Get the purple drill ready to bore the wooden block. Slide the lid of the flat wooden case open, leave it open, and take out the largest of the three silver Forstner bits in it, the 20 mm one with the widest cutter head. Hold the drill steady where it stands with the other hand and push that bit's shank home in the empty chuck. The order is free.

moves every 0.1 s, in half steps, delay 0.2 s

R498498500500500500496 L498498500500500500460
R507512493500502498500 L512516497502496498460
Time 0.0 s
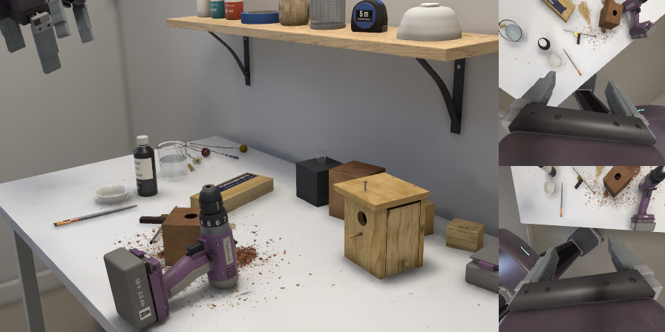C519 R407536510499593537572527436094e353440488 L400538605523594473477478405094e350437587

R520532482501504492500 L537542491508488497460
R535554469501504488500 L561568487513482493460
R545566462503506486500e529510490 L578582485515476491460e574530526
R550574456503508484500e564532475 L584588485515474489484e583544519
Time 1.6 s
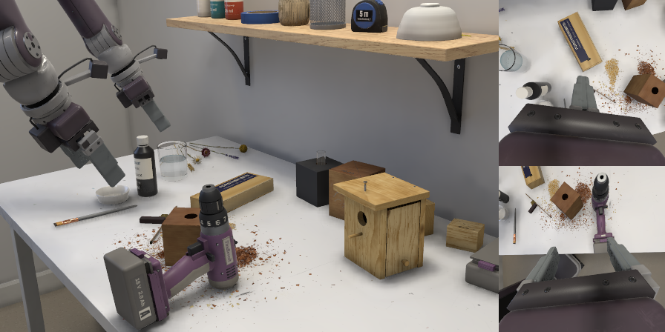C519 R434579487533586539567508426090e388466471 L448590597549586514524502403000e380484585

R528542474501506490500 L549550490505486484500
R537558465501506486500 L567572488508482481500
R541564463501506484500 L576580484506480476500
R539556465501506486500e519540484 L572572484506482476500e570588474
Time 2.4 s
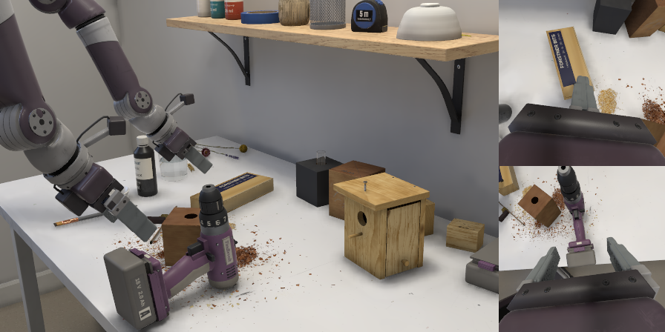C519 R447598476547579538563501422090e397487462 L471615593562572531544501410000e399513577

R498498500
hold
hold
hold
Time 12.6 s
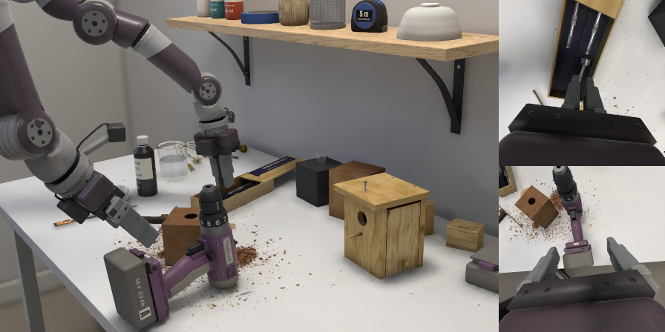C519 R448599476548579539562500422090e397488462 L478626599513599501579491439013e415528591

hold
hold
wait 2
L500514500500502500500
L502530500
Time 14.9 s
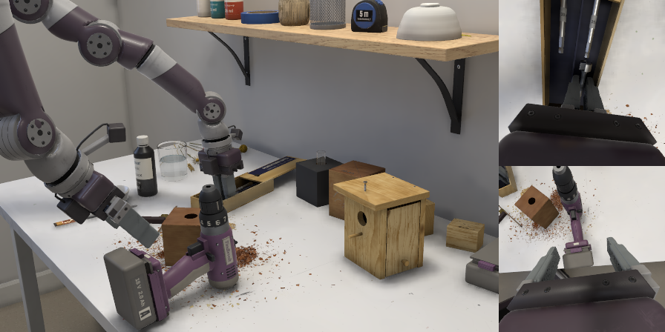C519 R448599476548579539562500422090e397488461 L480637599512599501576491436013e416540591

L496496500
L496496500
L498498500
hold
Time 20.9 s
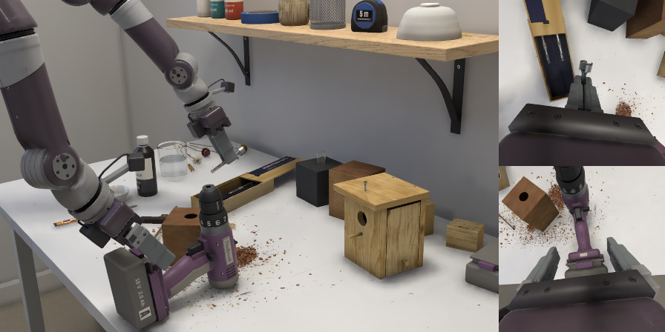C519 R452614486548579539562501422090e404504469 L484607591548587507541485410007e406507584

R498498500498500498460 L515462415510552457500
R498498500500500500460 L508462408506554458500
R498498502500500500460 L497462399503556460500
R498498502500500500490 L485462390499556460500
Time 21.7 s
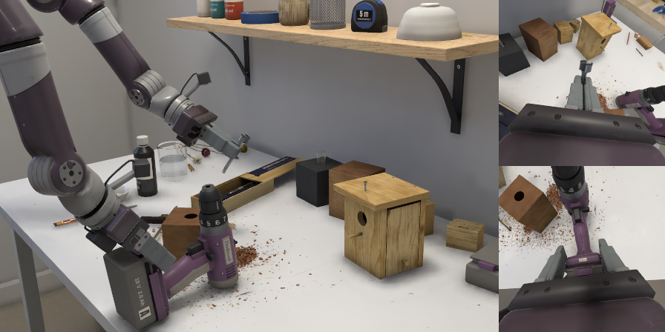C519 R453616486549579538562500421061e404504469 L486591552579548461459494409007e396510578

L425460387483560466500
L415460396480558470500
L406462404480558472500
L407464416480554474500
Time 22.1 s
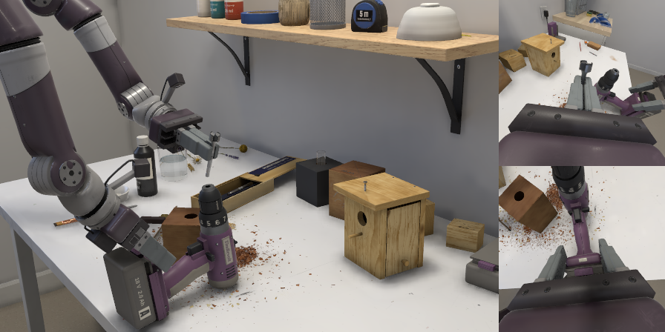C519 R453616486549579538562500421061e404504469 L473584529564525427425502434007e396513575

L421470435482544480500
L440478455485534487500
L466486477491520491500
hold
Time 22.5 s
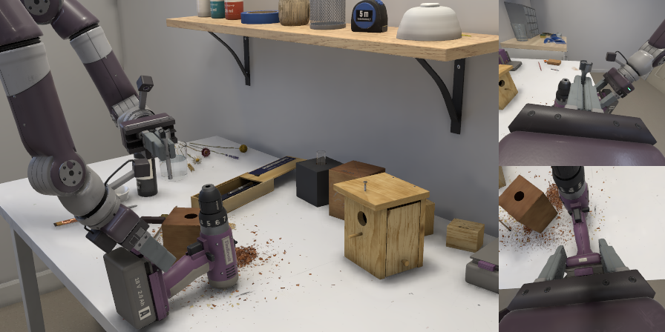C519 R453616486549579538562500421061e404504469 L455577512538506408408509463007e396516572

hold
L500498502
hold
hold
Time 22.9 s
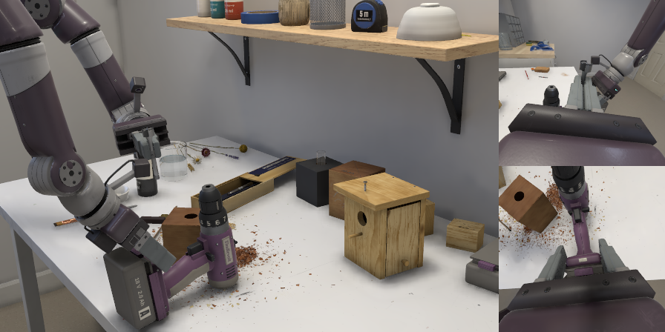C519 R453616486549579538562500421061e404504469 L452576510532503405406511468007e396517572

hold
hold
hold
hold
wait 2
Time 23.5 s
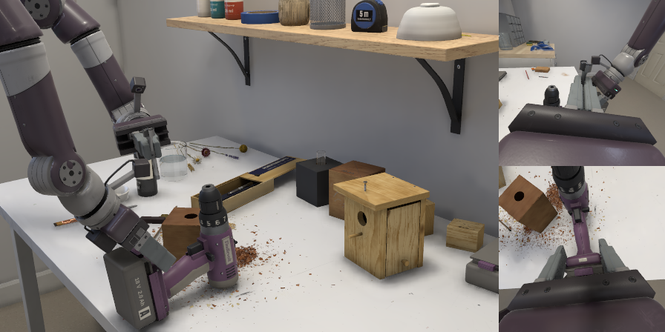C519 R453616486549579538562500421061e404504469 L453576510533503405406511468007e396517572

hold
hold
hold
hold
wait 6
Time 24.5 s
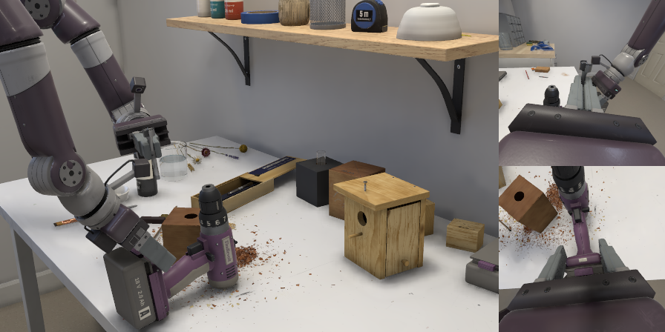C519 R453616486549579538562500421061e404504469 L453576510533503406406511468007e396517572

hold
hold
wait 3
L523496490
L548496478
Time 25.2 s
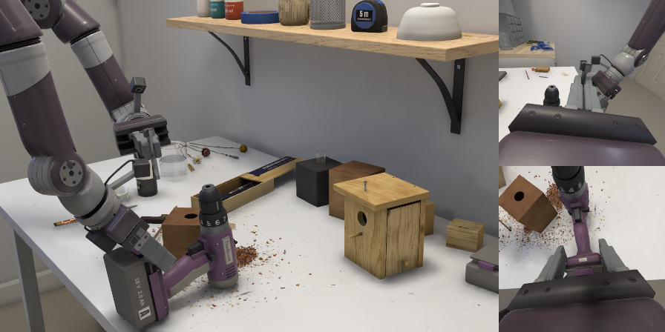C519 R453616486549579538562500421061e404504469 L453576510533503406406511468007e396517572

L563496471
L563496471
L561494473
L558494475
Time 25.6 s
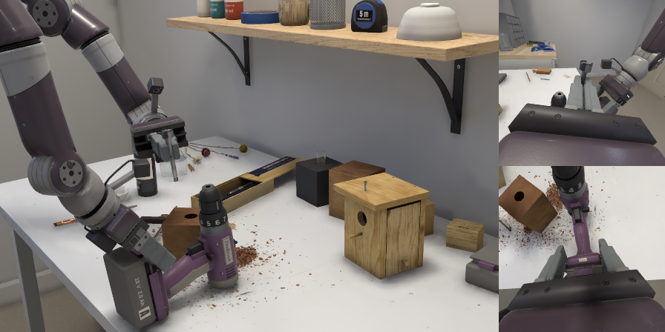C519 R453616486549579538562500421061e404504469 L464576505532502405406510469007e402522569

L546498482
L531502489
L514502495
hold
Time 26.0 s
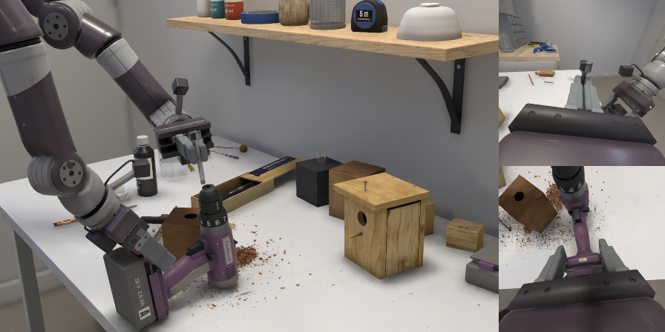C519 R453616486549579538562500421061e404504469 L474576500532503405406510468007e406528567

hold
hold
hold
hold
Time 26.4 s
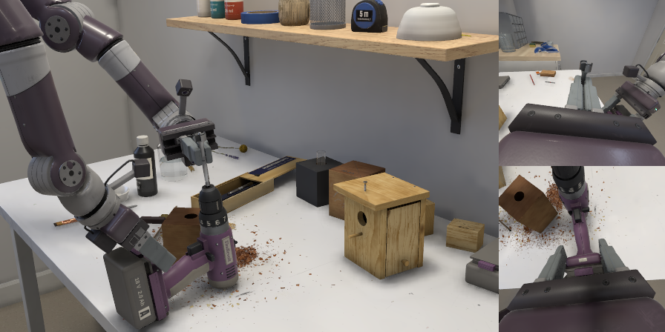C519 R453616486549579538562500421061e404504469 L475576500533503406406511468007e407528567

L500500502
L500502502
L498504502
L498504502
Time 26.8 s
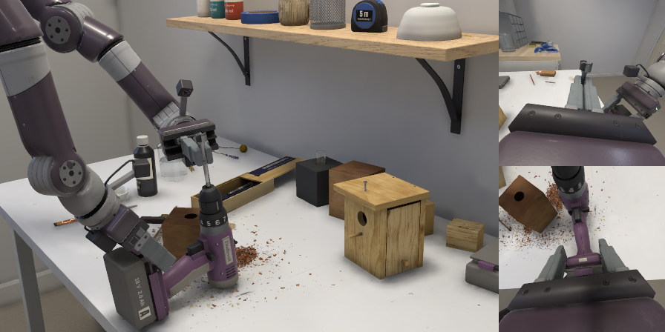C519 R453616486549579538562500421061e404504469 L475577500533503405406511468007e407529567

L498504502
L498506502
hold
hold
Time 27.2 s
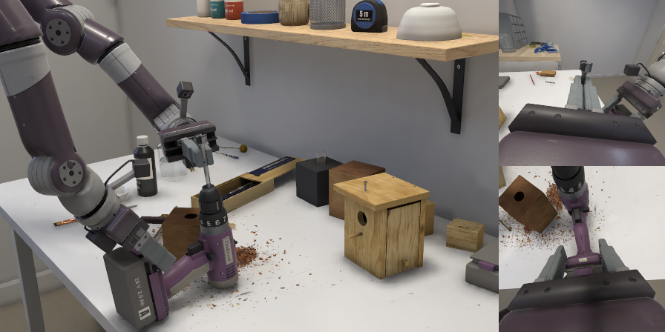C519 R453616486549579538562500421061e404504469 L475577500532502405406511468007e407530567

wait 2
L498504504
L500504502
L498506500
hold
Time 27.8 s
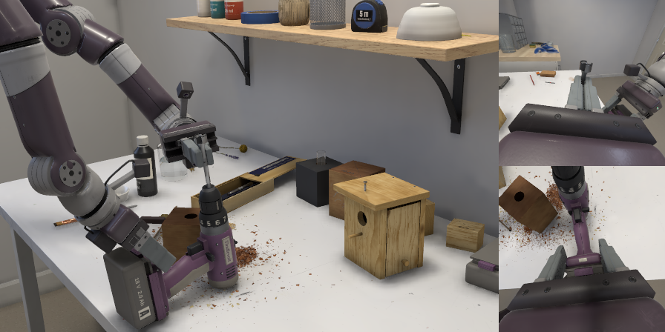C519 R453616486549579538562500421061e404504469 L475577500532502405406511468007e407530567

hold
L496504500
L494506501
hold
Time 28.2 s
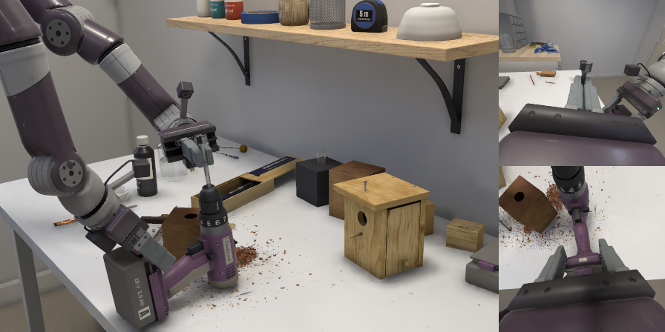C519 R453616486549579538561500421061e404504469 L475577500533502405406511468007e407530567

L494504503
L494506503
L496506504
L498504504
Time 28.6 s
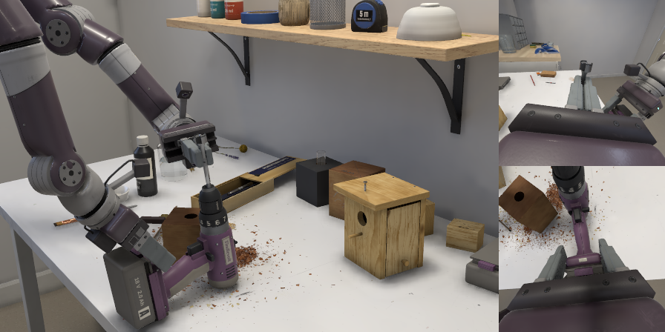C519 R453616486549579538562500421061e404504469 L475577500533502406406511468007e407530567

L500504504
L500506504
L502506504
L502506502
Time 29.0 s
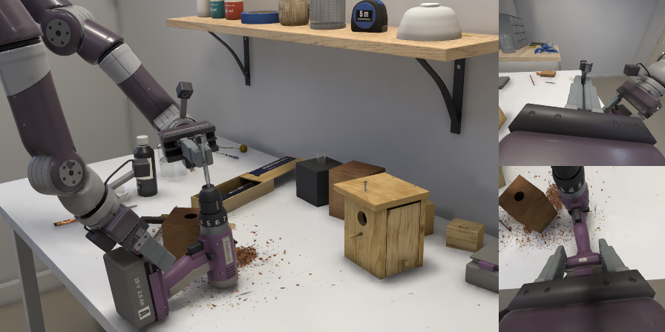C519 R453616486549579538562500421061e404504469 L475577500532502405406511468007e407530567

L504504502
R498498500
L502506500
L500506500
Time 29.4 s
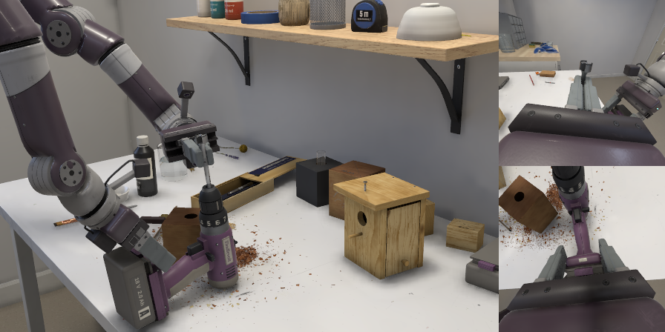C519 R453616486548579538561501421061e404504469 L476577500532502405406510468007e407530567

L498504500
hold
L498504498
L496504498
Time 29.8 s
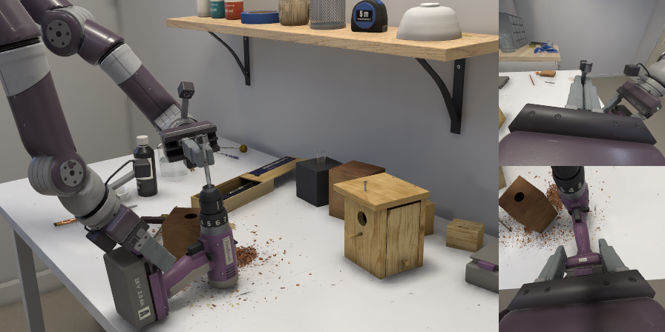C519 R453616486549579538561501421061e404505469 L476577500532502405406510468007e407530567

L492504497
hold
L492506499
hold
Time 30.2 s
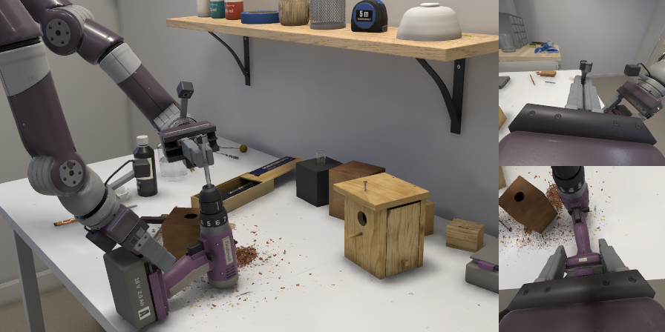C519 R453616486549579538561500421061e404504469 L475577500533502406406511468007e407529567

L492506501
L492506503
L492506505
L494504505
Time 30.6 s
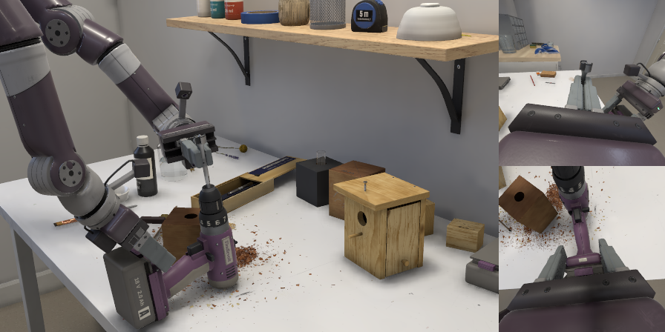C519 R453616486549579538561500421061e404504469 L475577500533501406406511468007e406530567

L497504506
L497506506
L499506508
L501506508
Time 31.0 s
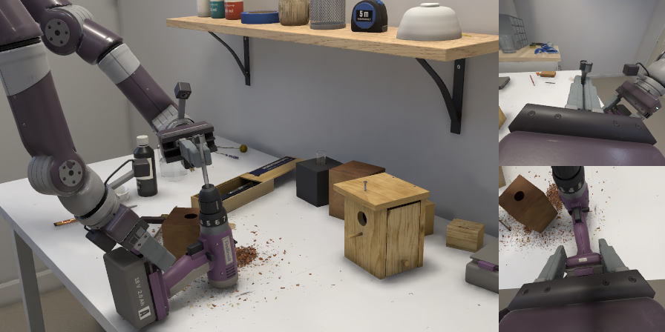C519 R453616486549579538562500422061e404504469 L475577500532501405406511468007e407530567

L503504508
hold
L501506506
L504506504
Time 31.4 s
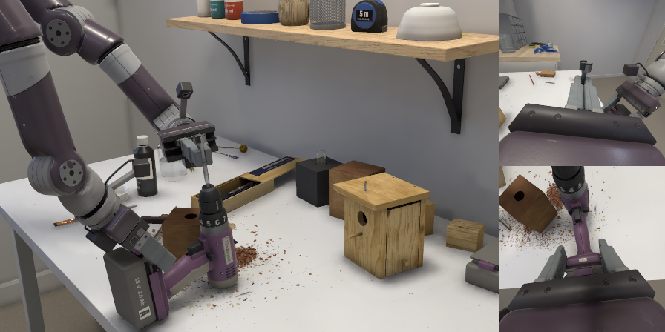C519 R453616486549579538562500422061e404504469 L475577501532501405406510468007e407530567

L506506503
hold
L506504504
L506504503
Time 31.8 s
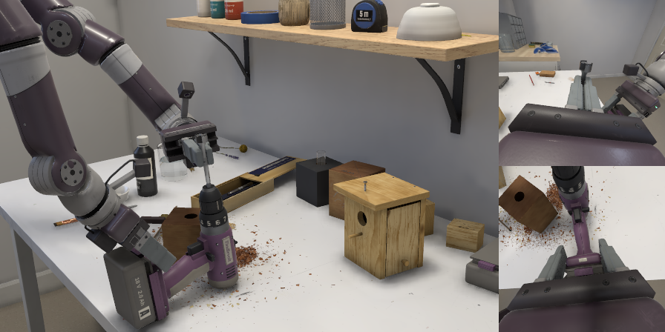C519 R453616486548579538562501421061e404504469 L476577501532501405406510469007e407530567

L506504501
hold
L506504501
L504502500
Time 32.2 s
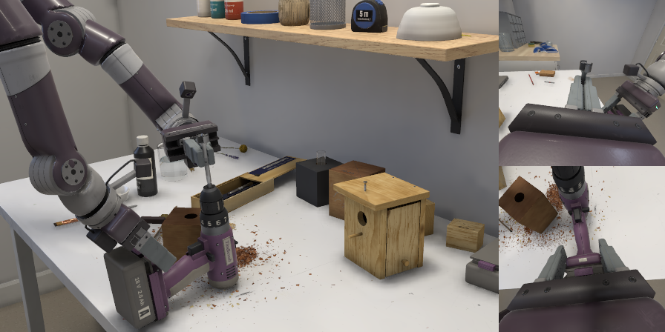C519 R453616486548579539561502421061e404505469 L476577500532502405405509469007e408530567

L498504498
L494504496
L492506495
L490506495
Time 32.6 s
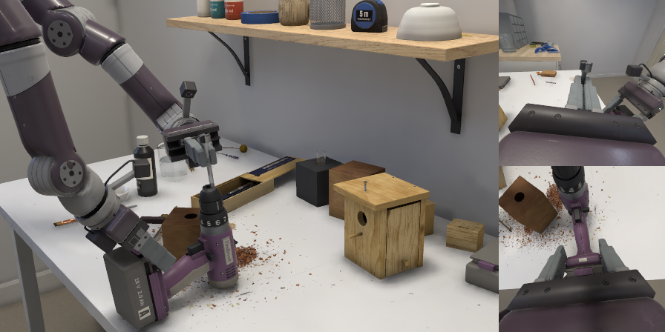C519 R453616486548578539561501421061e404505469 L477577500533502405406511468007e407530567

L490506495
L490506495
L490506497
hold
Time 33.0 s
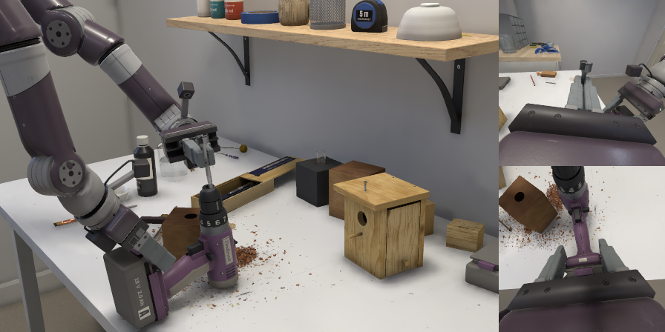C519 R453616486549578538561500421061e404504469 L476577499533502406406511468006e407530566

L492506501
L492506503
L492506503
hold
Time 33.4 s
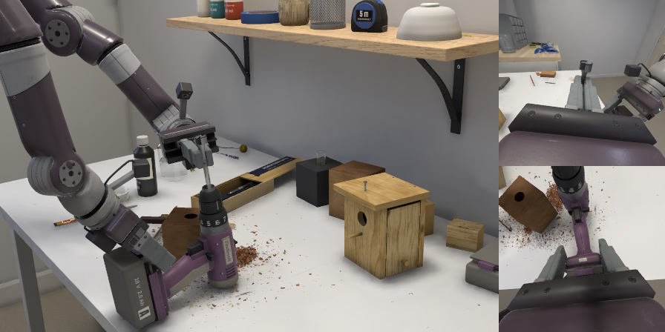C519 R453616486549578538561500421061e404504469 L475577499533502406406511468006e407530566

L494506505
L492506505
L494506505
L496506506
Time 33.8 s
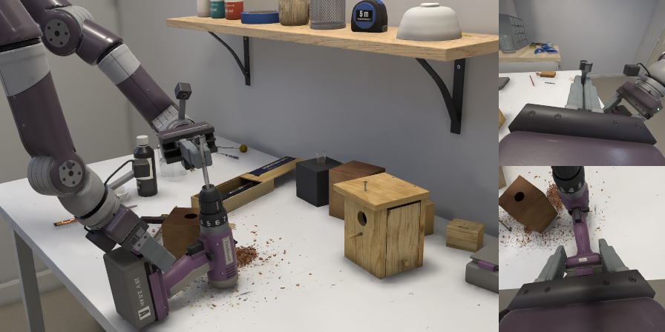C519 R453616486549578538562500421061e404504469 L475577499533501405406511468006e406530567

L496506506
L495506508
hold
L497506508
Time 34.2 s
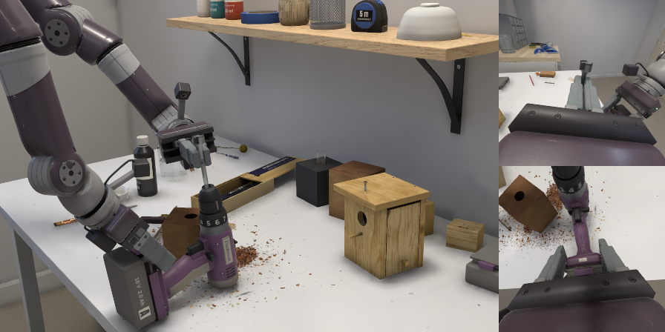C519 R453616486549579538562500422061e404504469 L474577500533501405406511468006e406530567

L499506506
L501506508
hold
hold
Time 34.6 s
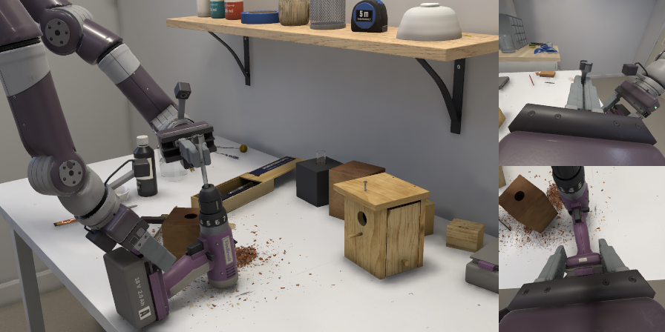C519 R453616486549578538562500422061e404504469 L474577500532501405406511468006e407530567

L501504506
hold
L503506506
L500500504
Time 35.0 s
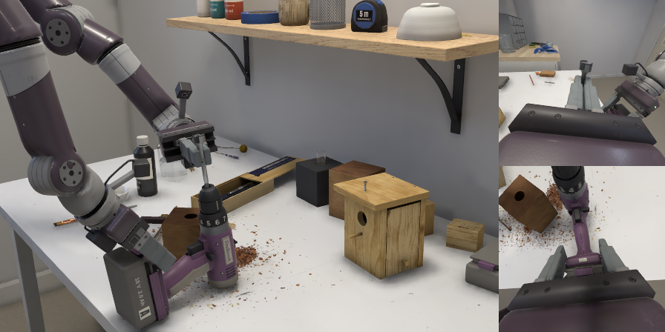C519 R453616486549578538562500422061e404504469 L475577501532502405406510468006e407530568

L498498502
L496500502
L498504502500500500500
L498508502
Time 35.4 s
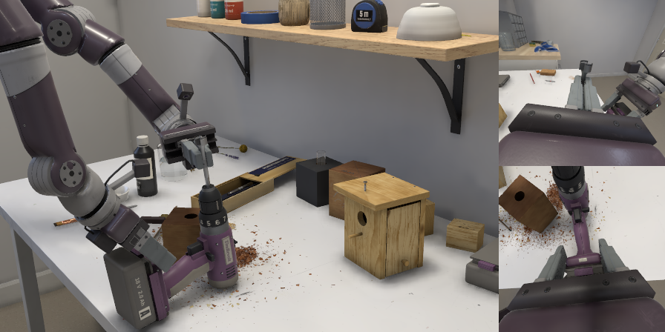C519 R453616486549578539562500422061e404504469 L475578501533503405406510468006e407530568

L498510502498500500500
L498510502498500500500
R498498502 L500510502
L500508502
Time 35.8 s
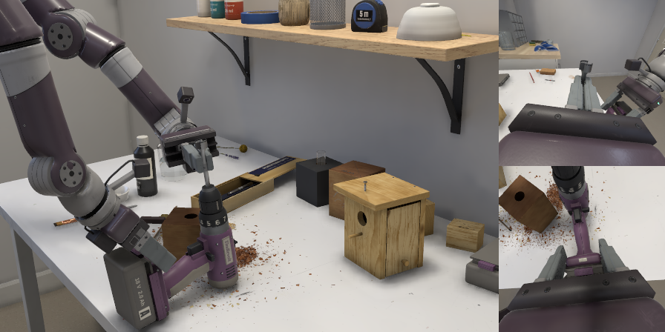C519 R453616486549578539562500422061e404504469 L475581501532502405406510468006e407533568

L498510504
L498510504
L498514502
L500516502
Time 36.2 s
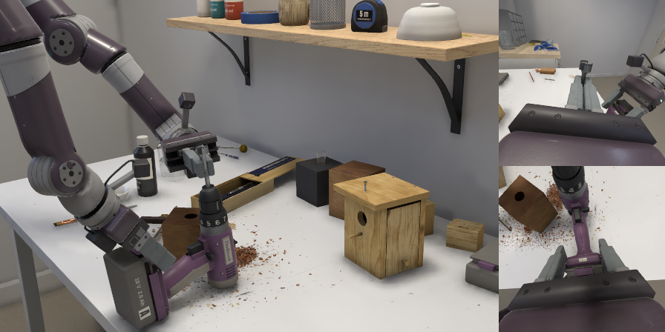C519 R453616486549578538562500421061e404504469 L475582501532501405406510468006e407535568

L498518502502500502500
L498516502502500502500
L496514504502500502500
L496512504500500504500
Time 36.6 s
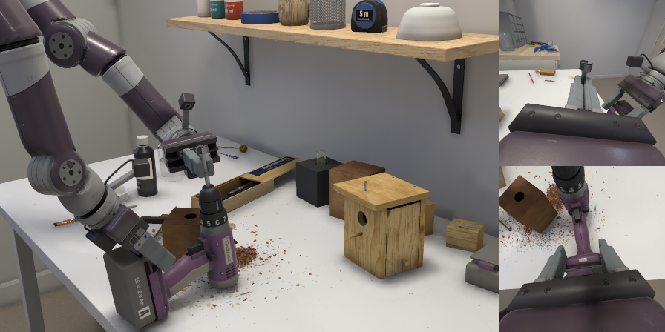C519 R453616487549578538562500421061e404505469 L475582501532500405406510468006e408536568

L496510502
R500500500500500500500 L500500500500500500500
hold
L500500502
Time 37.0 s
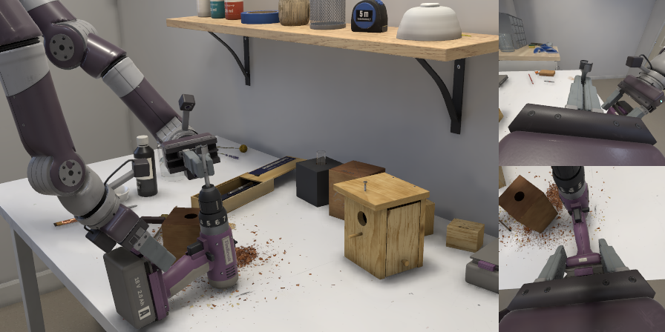C519 R453616486549578538562500421061e404505469 L475582501532499405406510468006e408536568

hold
hold
hold
L500496502
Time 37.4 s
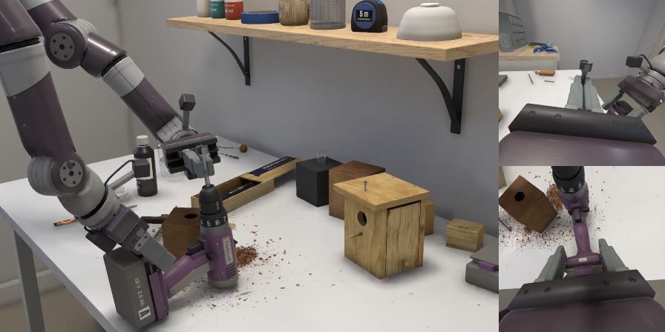C519 R453616486549578538562500421061e404505469 L475582501531499405406510469006e408536568

L498494502
Le506492499
hold
L500492502
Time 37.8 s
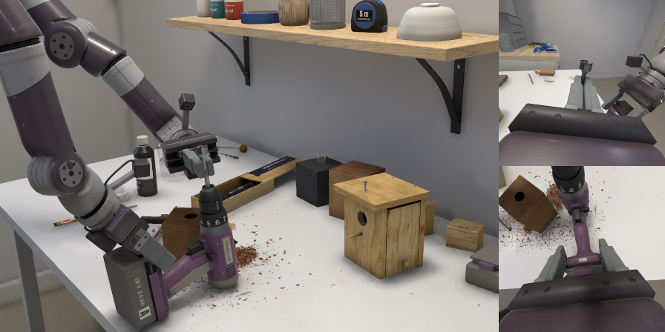C519 R453616486549578538562500421061e404504469 L475582501532500405406510469006e408535568

hold
hold
L498492504
hold
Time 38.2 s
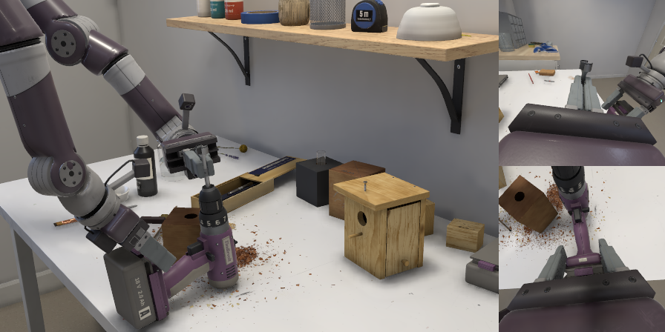C519 R453616486549578539562500421061e404504469 L475582501532500405406510469006e408535568

hold
hold
hold
hold
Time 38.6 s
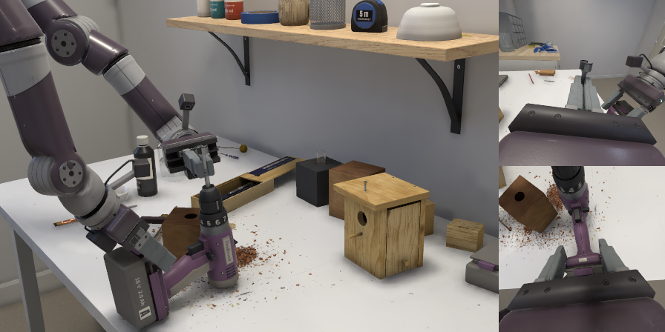C519 R453616486549578538562500422061e404504469 L475582501532500405406510469006e408535568

hold
L498496502498500500534
R498500502500500500528 L500498502
hold
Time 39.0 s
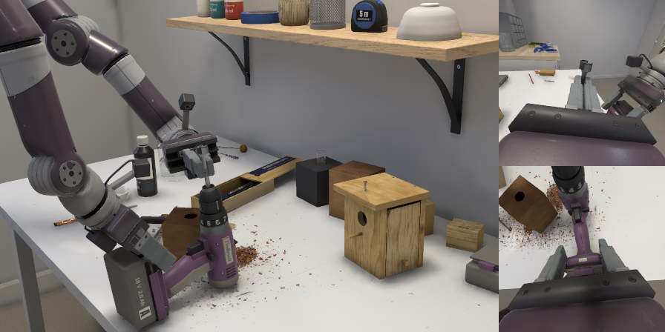C519 R453616486549578538562500422061e404504469 L475582501532499405406510468012e408535568

L498502502
hold
L496498506
R498496500 L488494525
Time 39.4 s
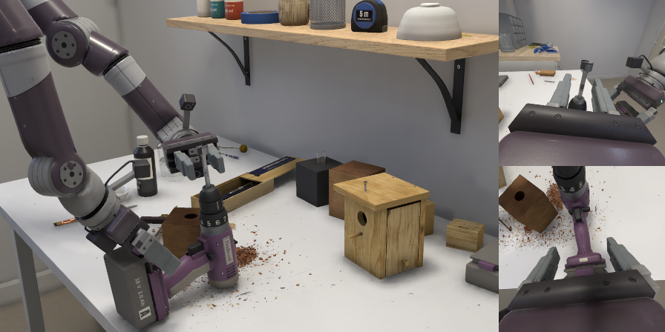C519 R453616487549578539562500422089e404505469 L476582501532499405406510468040e408536568

R496492498 L480488546
R481470488 L475482560
R464446477 L474476564
R457432468 L475472562
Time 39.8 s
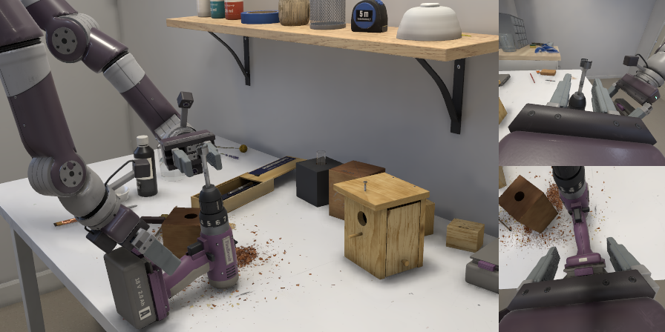C519 R453615486549578539562500422089e403502468 L473581508532499405406510468040e407531572

R455430466500500500500 L475472558
R458436470 L478474550
R466448477 L483478539
R479470486 L488488521
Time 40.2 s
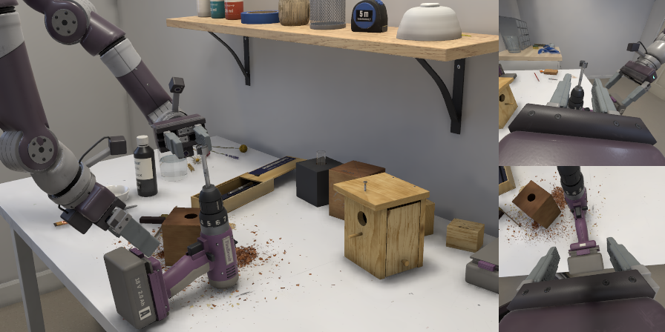C519 R444601479549578538561499421089e397488463 L469576521532499405406510468040e405523579

hold
L498498502
hold
hold
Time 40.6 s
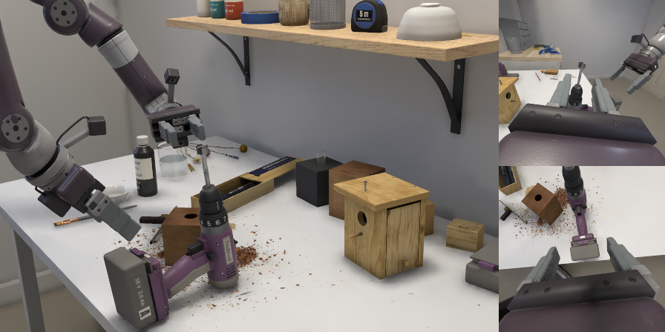C519 R441596477549578538562500421089e395484462 L467574525532499405406510468040e405522581

hold
hold
L498498500
hold
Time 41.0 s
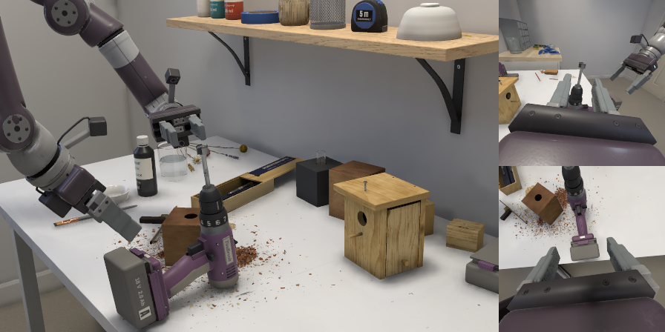C519 R441596477549578538562500421089e395484461 L467574525532499405406510468040e405522581

hold
hold
hold
hold
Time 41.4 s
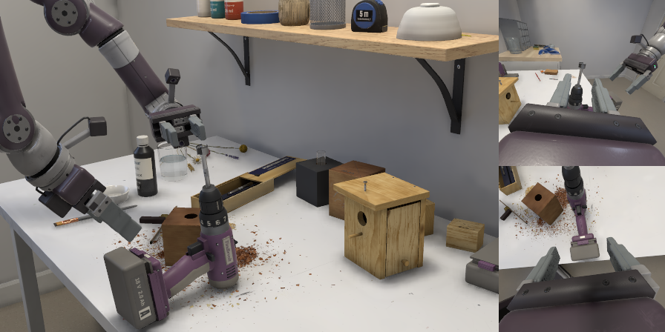C519 R441596477549578538562500421089e395484461 L467574525532499405406510468040e405522581

hold
